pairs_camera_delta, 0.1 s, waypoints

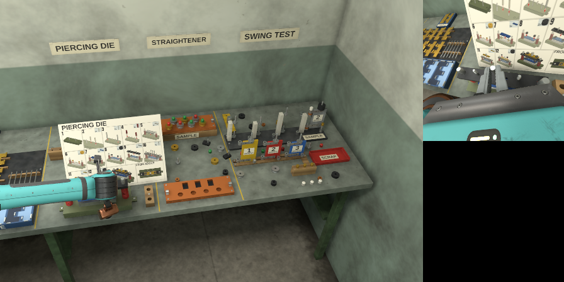R -458 142 1505, -44 -4 89, 85 -32 41, 11. Base. Camera 1300, 3 -74 -67

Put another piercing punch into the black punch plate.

position x=+0 y=+7 z=+6 rotation rx=-0.2 ry=+0.0 rz=-0.2 grip=-11 | base forward=+0 left=+0 turn_left=+0.0
